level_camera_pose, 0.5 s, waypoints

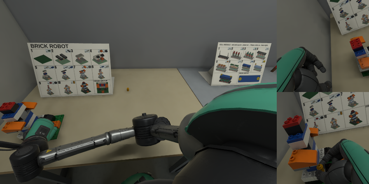R -408 424 195, -78 61 13, 13 -4 99, 2, tips 16 36 124, 16 61 125, 6 45 63, -10 42 56, -22 42 50. L -510 246 116, 1 100 0, 48 -1 -87, 11, tips 15 -28 124, 15 -66 125, 6 -43 74, -10 -40 66, -21 -39 60. Base. Head -34 40. Camera 490, 3 69 72, 100 -5 0
R398606299422561513513496599002t500500500i500500500m500500500r500500500l500500500 L372562279501600500548499413011t500500500i500500500m500500500r500500500l500500500 B500500500 E500500

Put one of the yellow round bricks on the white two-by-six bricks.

R398607299422561513513495599000t501517494i503484494 L372562279501600500548499413010l500500499 E501500
